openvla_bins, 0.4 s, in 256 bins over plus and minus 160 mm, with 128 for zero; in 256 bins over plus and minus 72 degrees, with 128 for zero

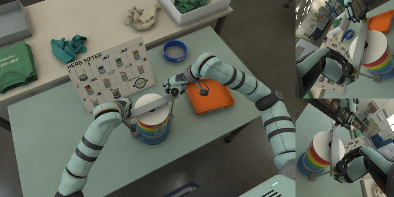R 113 -29 856, 4 46 88, -99 -12 11, 39, tips 13 13 104, 18 66 105, 3 64 105. L -81 57 817, 2 47 88, -23 86 -46, 40, tips 12 -13 105, 18 -65 105, 3 -65 105. Base. Camera 1062, -3 -46 -89

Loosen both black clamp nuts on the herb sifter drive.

127 128 128 131 168 203 120 128 128 128 128 128 128 128 128 128 128 128 128 131 168 203 123 128 128 128 128 128 128 128 128 128 128 128 128
